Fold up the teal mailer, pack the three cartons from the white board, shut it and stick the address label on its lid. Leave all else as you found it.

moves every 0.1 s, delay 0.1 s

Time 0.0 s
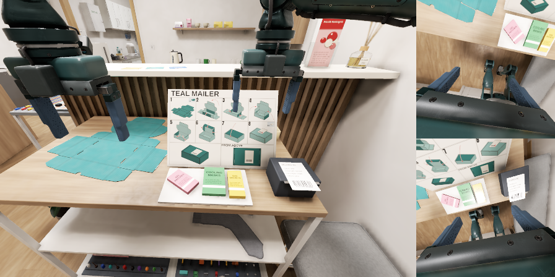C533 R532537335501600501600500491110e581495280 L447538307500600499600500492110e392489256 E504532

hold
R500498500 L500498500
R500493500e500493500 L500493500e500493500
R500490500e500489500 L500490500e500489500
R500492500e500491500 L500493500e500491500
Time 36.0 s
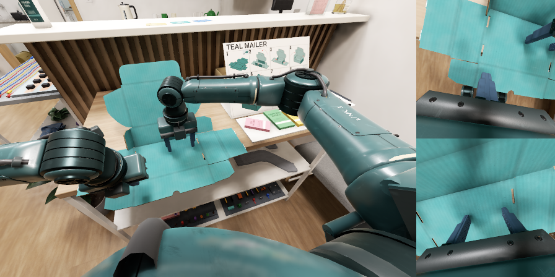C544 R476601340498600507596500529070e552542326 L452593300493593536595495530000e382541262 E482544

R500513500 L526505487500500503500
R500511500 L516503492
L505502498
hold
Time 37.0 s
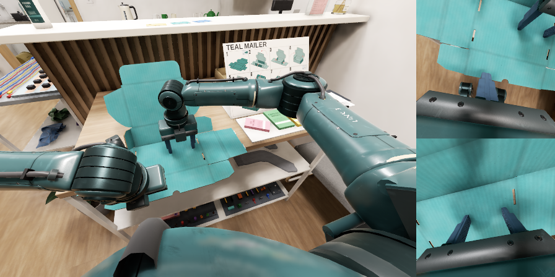C544 R476603341498600507596500529070e551544327 L461594296490593536595498530000e391543272 E482544

hold
L513512495506500502500
L526525490511500505500
L526536491513500506500e545523528
L515538498513500505500e535521518
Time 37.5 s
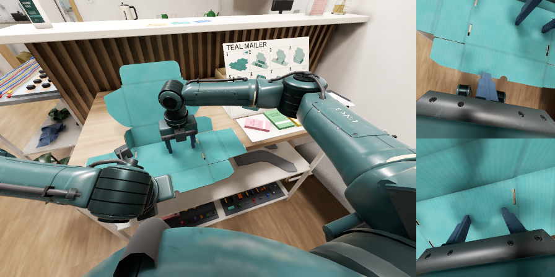C544 R476603341498600507596500529070e551544327 L466599294487589544595499530000e399546278 E482544

L503528512510500503500
L495512523505500501500
L494492521
L496477513
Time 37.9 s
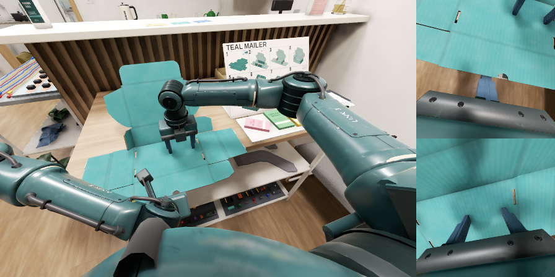C544 R476603341498600507596500529070e551544326 L469611297482581556595500530000e407552282 E482544

L497470512501500498500
L497470514502500495500e486481493
L496472517503500491500e480481488
L495475521505500488500e472489482
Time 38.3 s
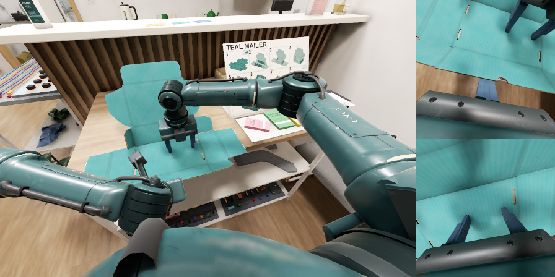C544 R476603341498600508596500529070e551544326 L468601302485581556595497530000e402546280 E482544

L493482525505500486500e469497477
L491489530505500485500
L490499532505500488500
L490507531504500491500
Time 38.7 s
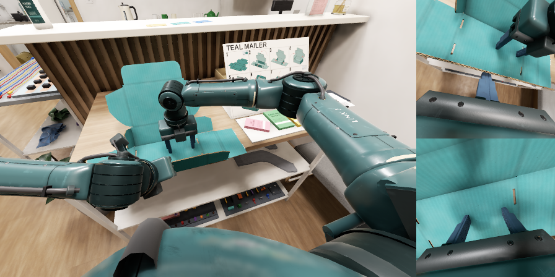C544 R476603341498600508596500529070e551544327 L466594311501579561593477529000e391544272 E482544

L491515527502500495500
L492519523
L494514514
L497508506
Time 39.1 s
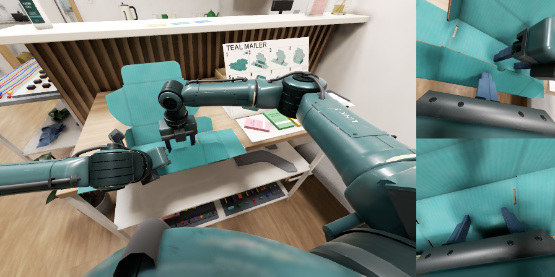C544 R476603342498600508596500529070e551544327 L463597322508576564590468528000e386548267 E482544

L502497491498499502500e504493505
L507486475497499505500e507487510
L510488464496500509500e517486517
L508496465494500513500
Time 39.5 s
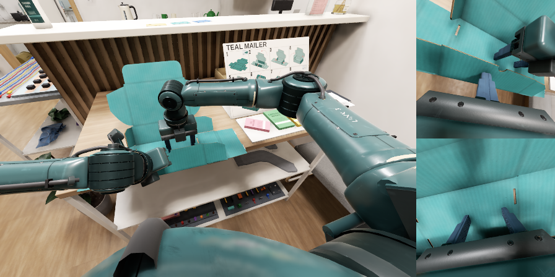C544 R476603341498600508596500529070e551544326 L464595317504577563591471529000e388545269 E482544

L496503470489501510500
L483504475485502504500
L473504479482502499500
L469503482482502496500
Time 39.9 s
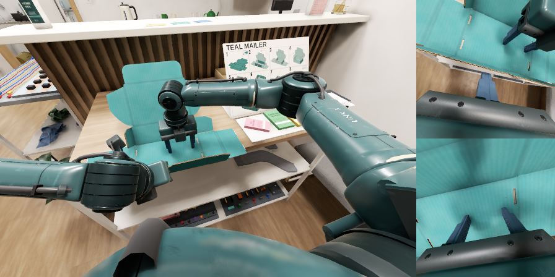C544 R476603341498600508596500529070e551544326 L462594304495585552595487530000e390542271 E482544

L468502484482502494500
L466501486484502493500
L462501491491502489500
L460501495498501486500
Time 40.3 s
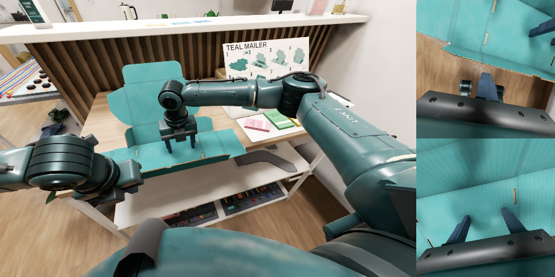C544 R476603341498600508596500529070e551544326 L449595296503596529595488530000e376541255 E482544

L473501498501500491500
hold
hold
hold
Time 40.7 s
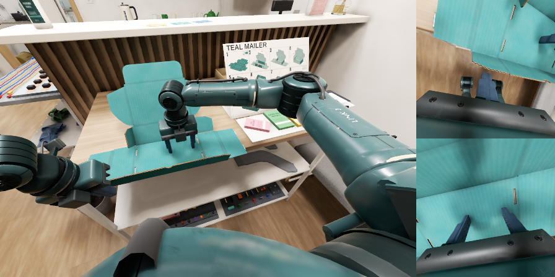C544 R476603341498600508596500529070e551544326 L438595295516595527592476530000e368543235 E482544

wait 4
L500501501
hold
hold
L493501513501502499500
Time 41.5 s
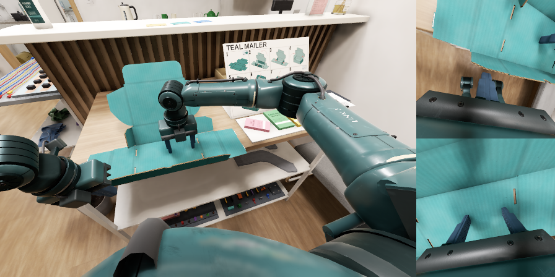C544 R476603341498600508596500529070e551544326 L438595295516595527593476530000e368543236 E482544

L486502526501503498500e501498502
L486502532500503497500
L491501533498502497500
L499504532494501498500
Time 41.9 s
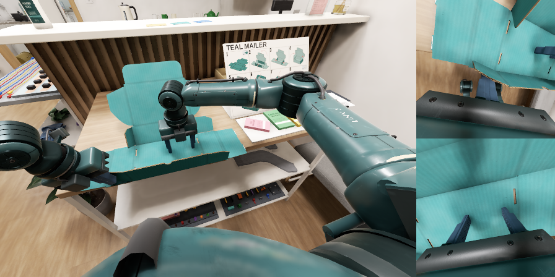C544 R476603341498600508596500529070e551544327 L433595305520594527593473526000e368542237 E482544

L508505531492502500500
L519507529491502501500
L527510524490502503500
L533514517490502504500
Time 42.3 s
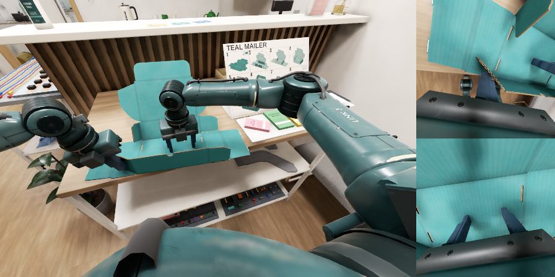C544 R477603342498600509596500528069e552544327 L437596316519597514594477527000e374542251 E482544

L533514506492502506500e528498538
L535512495495502505500
L530509488497500505500
L517505489
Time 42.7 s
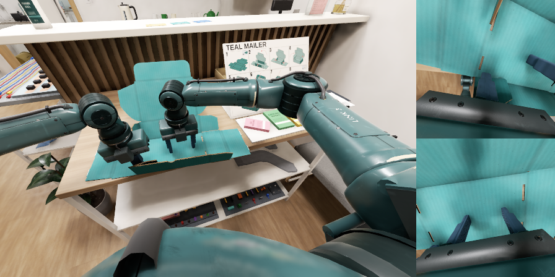C544 R476603341498600508596500529069e551544326 L450601317511599503596488526000e385542266 E482544

L504504494
L488503505501500496500
L474503512502500494500
L464501508505499496500
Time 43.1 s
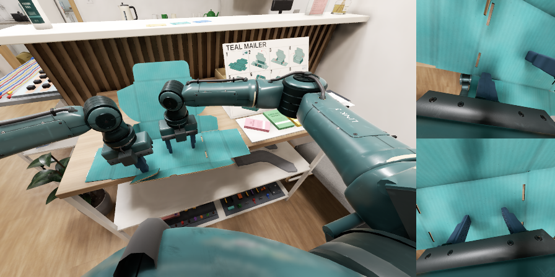C544 R476603341498600508596500529070e551544326 L449602317513599504595487527000e386542267 E482544

L463498498508499500500
L468492488509501502500
L474484485506504503500
Re498505500 L484473491501509504500e492484486
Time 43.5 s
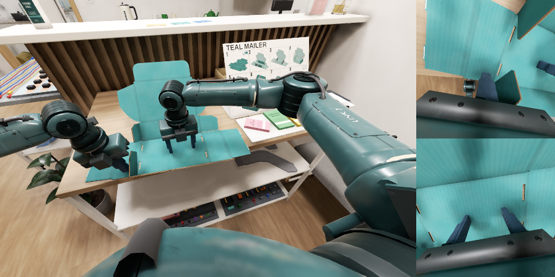C544 R477603341498600508596500529070e552544326 L435599315513598515596483524000e377543255 E482544

L492464499497513504500e502479503
L496459503495515504500
L496461504495514504500
L497477502497509503500
